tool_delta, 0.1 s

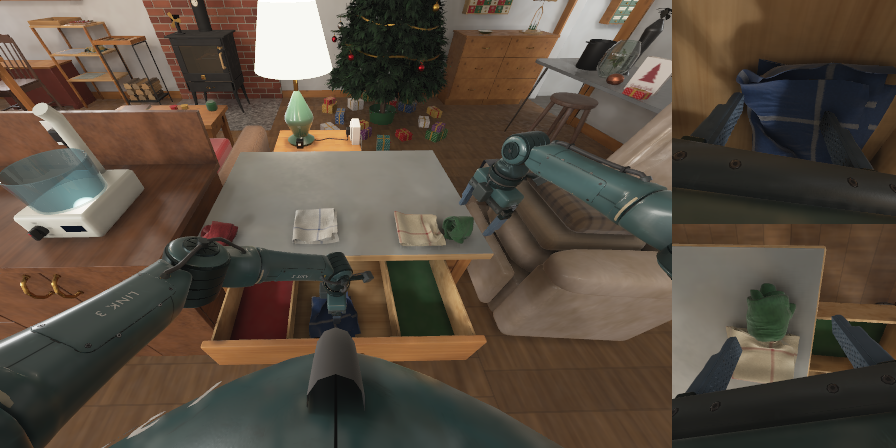R 373 449 480, -2 99 12, 26 12 -96, 99. L 1 689 349, 0 100 7, 2 7 -100, 84. Base. Head 0 45. Camera 1320, 0 71 71, 100 0 0

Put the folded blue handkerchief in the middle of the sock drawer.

R500500500 L500499502500500500502 B500500500
